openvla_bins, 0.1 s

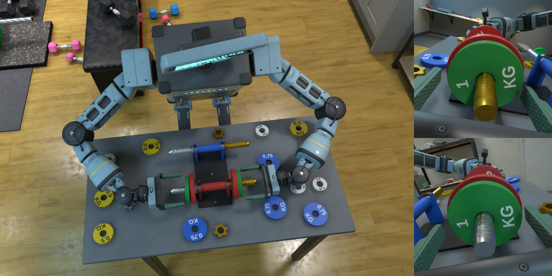R -106 201 1337, 99 -10 9, 13 86 -49, 110. L 153 178 1348, -99 14 2, -11 -86 49, 110. Base. Camera 2151, -2 -49 -87

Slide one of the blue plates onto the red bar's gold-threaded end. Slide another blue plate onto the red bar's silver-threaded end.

117 130 125 123 116 132 255 138 131 127 130 139 120 255 128 128 128
